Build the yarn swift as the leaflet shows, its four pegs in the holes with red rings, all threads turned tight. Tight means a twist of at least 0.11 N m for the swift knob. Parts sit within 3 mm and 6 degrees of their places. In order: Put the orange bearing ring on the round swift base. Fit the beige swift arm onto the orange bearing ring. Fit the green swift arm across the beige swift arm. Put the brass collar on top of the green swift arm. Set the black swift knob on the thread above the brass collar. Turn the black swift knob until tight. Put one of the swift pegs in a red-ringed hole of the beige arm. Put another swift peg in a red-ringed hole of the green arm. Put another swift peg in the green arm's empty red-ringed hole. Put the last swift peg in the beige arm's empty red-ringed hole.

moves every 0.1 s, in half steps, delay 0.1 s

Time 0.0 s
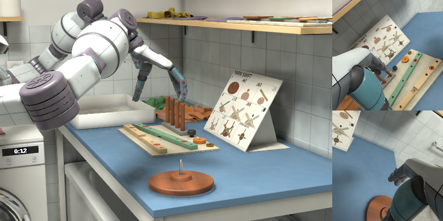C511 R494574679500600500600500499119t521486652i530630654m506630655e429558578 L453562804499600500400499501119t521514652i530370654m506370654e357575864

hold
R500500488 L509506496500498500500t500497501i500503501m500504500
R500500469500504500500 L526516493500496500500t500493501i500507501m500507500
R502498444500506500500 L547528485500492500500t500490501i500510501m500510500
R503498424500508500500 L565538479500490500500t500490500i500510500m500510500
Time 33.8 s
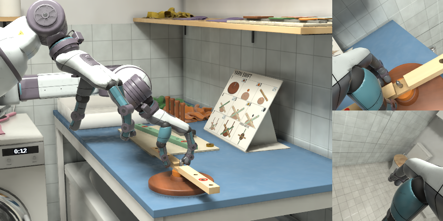C511 R464567540500600500587500450119t521486652i530630654m506630655e347572523 L507621661504600497407503463043t522474653i530411655m506411654e449572764

L497438512
L495430530e493462522
L494442562500498500500e487468555
L489466592e481480580
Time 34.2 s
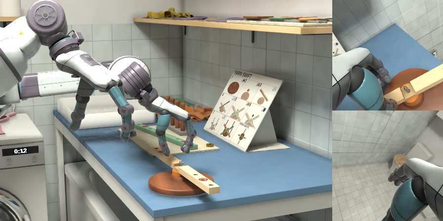C511 R464567540500600500587500450119t521486652i530630654m506630655e347571523 L506610663504600497407503463043t522474653i530411655m506411654e449567766

L489488609502498501500e476498596
L488498610502498501500e471502595
L488504610501496503500e467504595
L487502607e462506594
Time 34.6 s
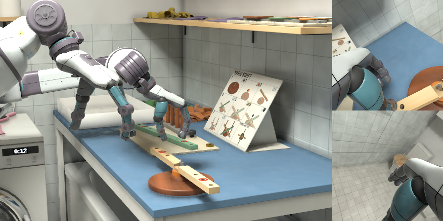C511 R464567540500600500587500450119t521486652i530630654m506630655e347572523 L504606685505600498408503462043t522474653i530411655m506411654e444565785

L487504607501496503500e458508594
L488504610e455508587
L488502610502494501500e450506587
L486502609e447508585
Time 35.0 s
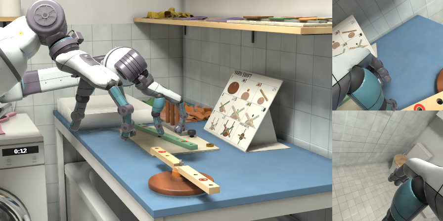C511 R464567540500600500587500450119t521486652i530630654m506630655e347571523 L502606705504600498409503460043t522474653i530411655m506411654e435566806

L487502607501496503500e445508581
Re500498500 L489504609501496503500e441506576
L489502609501494503500e437506574
L486502609e436508569
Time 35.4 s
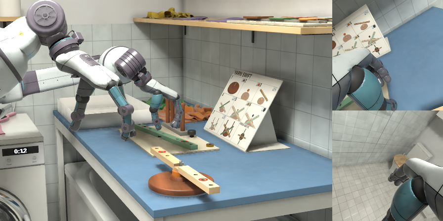C511 R464567540500600500587500450119t521486652i530630654m506630655e348572523 L499607731503600498410502457043t522474653i530411655m506411654e423568823

L485506611502496501500e432510568
L488502610502496501500e429508564
L489500609502494501500e431506558
L487504607e427508556
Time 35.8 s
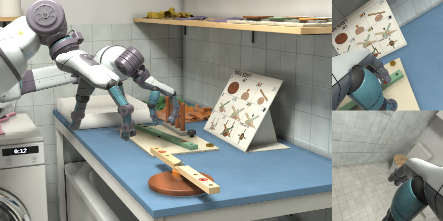C511 R464567540500600500587499450119t521486652i530630654m506630655e347572523 L497607751503600499411502454043t522474653i530411655m506411654e408570838

L487502607501496503500e429504550
L488502610501496503500e424506549
L488504610502496501500e425506545
L486504609502496501500
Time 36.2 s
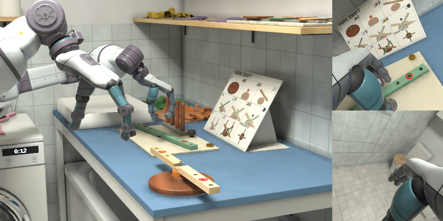C511 R464567540500600500587500450119t521486652i530630654m506630655e347572523 L494608777501600499413501451043t522474653i530411655m506411654e393571850

L486502609
L487504607500498500500
L488510599500498500500
L490516584500498500500
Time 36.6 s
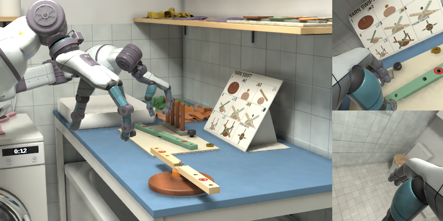C511 R464567540500600500587500450119t521486652i530630654m506630655e347571523 L491609801500600500414500449043t522474653i530411655m506411654e378573858

L495524553
L499530525
L500522507
hold
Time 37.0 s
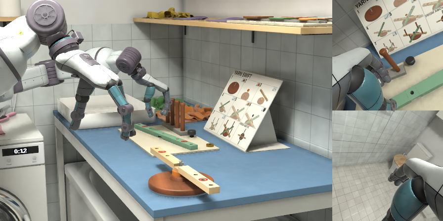C511 R464567540500600500587500450119t521486652i530630654m506630655e347571523 L490613813500600500414500449043t522474653i530411655m506411654e370575861

hold
hold
L500514500
L500530500502498501500
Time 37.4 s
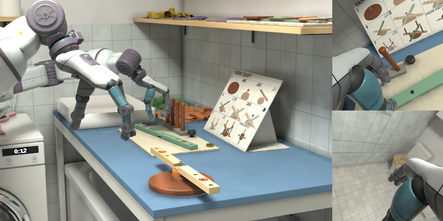C511 R464567540500600500587500450119t521486652i530630654m506630655e347571523 L490615813501600500414500449043t522474653i530411655m506411654e369576861

L500546500e496502502
L501552498
L500554500
L500552500
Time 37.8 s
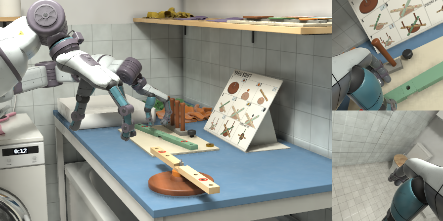C511 R464567540500600500587500450119t521486652i530630654m506630655e347572523 L490624813500600501415500448043t522474653i530411655m506411654e369577861

L500540500
L500528500
L500514500
hold
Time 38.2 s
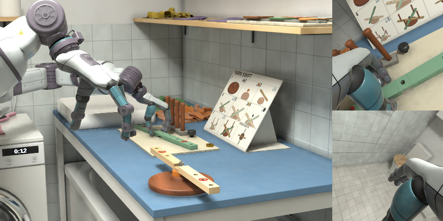C511 R464567540500600500587500450119t521486652i530630654m506630655e347571523 L490632813500600501415500448043t522474653i530411655m506411654e369579861

hold
Lt500498500i500503500m499501500
Lt500494500i500506500m499504500
Li500506500m500504500
Lt500495500i500506500m500504500
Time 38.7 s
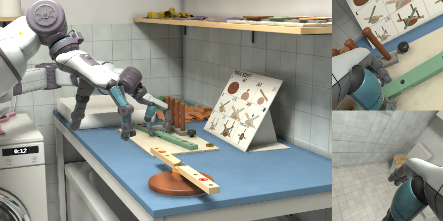C511 R464567540500600500587500450119t521486652i530630654m506630655e347571523 L490632813500600501415500448038t522471653i530414655m506412654e369579861

Lt500496500i500506500m500504500
Lt500496500i500501499m500504500
Lt500501500m500504500
Lt500494499i500507499m500501500
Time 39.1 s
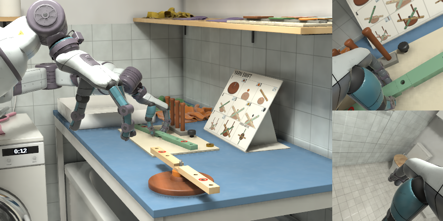C511 R464567540500600500587500450119t521486652i530630654m506630655e347571523 L490632813500600501415500448029t522467654i530418655m506417654e369579861

Lt501481495i500516497m500505498
Lt503469489i500522493m501508496
Lt503466488i500524492m501510496
Lt503466488i499525491m500510496
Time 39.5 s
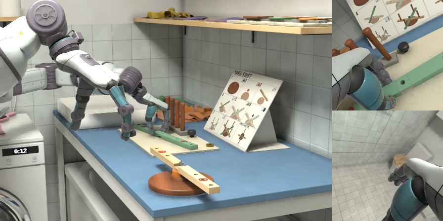C511 R464567540500600500587500450119t521486652i530630654m506630655e347571523 L490632813500600501415500448026t522466653i530420655m506418654e369579861

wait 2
Lt504466488
L501498503
L499482502
L501462498
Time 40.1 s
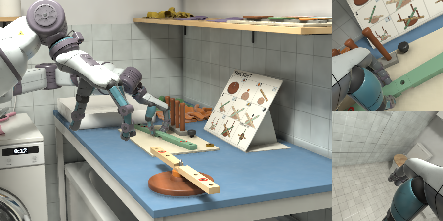C511 R464567540500600500587500450119t521486652i530630654m506630655e347571523 L490632813500600501415500448026t521466653i529420655m505419654e369579861

L502440489500502500500
L504426474500506500500
L511432445500512500500e533478488
L516448418500516500500e549480481
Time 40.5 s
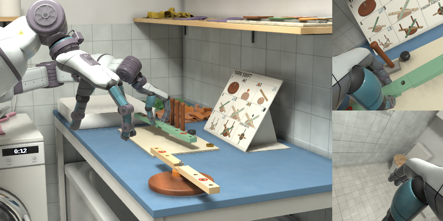C511 R464567540500600500587500450119t521486652i530630654m506630655e347571523 L490619810500600500413500450026t521466653i529420655m505419653e370577861

L519470401500520500500e557484477
L521484395500522500500
L521488395500526500500
L520490397499530502500
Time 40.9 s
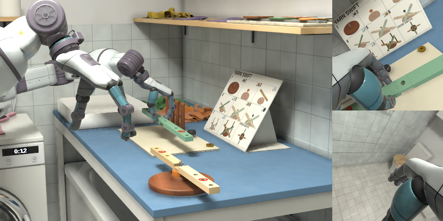C511 R464567540500600500587500450119t521486652i530630654m506630655e347571523 L494614792500600501408501462026t521466653i529420655m505419653e381574856

L520488397500534500500e553492472
L519488398498536499500
L518488403498536499500
L518490407497536501500
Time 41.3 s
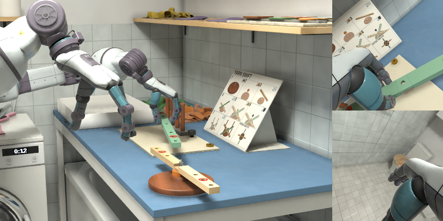C511 R464567540500600500587500450119t521486652i530630654m506630655e347572523 L498611767500600501401500488026t521466653i529420655m505419653e393573850

L518492410497538501500e546494468
L518490410498538499500e543490468
L517488409498538499500
L517490409498538499500
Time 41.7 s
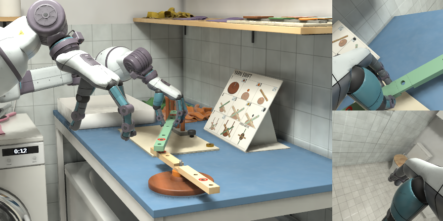C511 R464567540500600500587500450119t521486652i530630654m506630655e347572523 L502610748500600501401500516026t521466653i529420655m505419653e404572842

L518490407498538499500
L519490408498536499500e550496454
L518490410500536500500
L517490409499536502500
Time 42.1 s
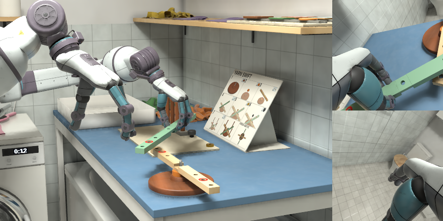C511 R464567540500600500587500450119t521486652i530630654m506630655e347572523 L506608728500600501409500542026t521466653i529420655m505419653e415572833

L518490407497538501500
L518490407498538499500e548498443
L519490408498536499500
L518490407498536499500
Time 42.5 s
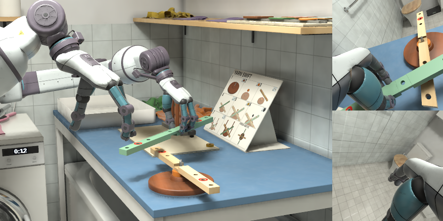C511 R464567540500600500587500450119t521486652i530630654m506630655e347571523 L509606708500600501424499565026t521466653i529420655m505419653e426572820

L518490403500536500500
L520490399500536500500e551502414
L520490397497532501500e547496414
L520488397498528499500
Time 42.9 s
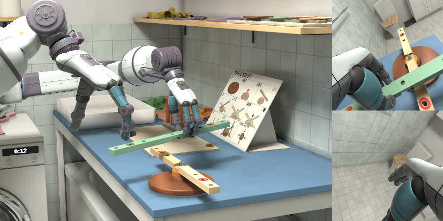C511 R464567540500600500587500450119t521486652i530630654m506630655e347571523 L513604687500600501444499583026t521466653i529420655m505419653e437572803

L518488396500524500500
L520490397500520500500
L518504407498518499500e528502409
L514518424498516499500e519508427
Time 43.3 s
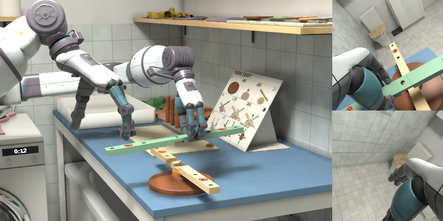C511 R464567540500600500587500450119t521486652i530630654m506630655e348572523 L517602665500600501459499591026t521466653i529420655m505419653e445572782

L509528456e512512458
L503534483
L501520498498500499500
hold
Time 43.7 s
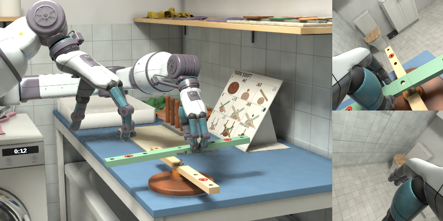C511 R464567540500600500587500450119t521486652i530630654m506630655e347572523 L519608657500600500464500593026t521466653i529420655m505419653e448574772

hold
hold
L500500500
L502504501
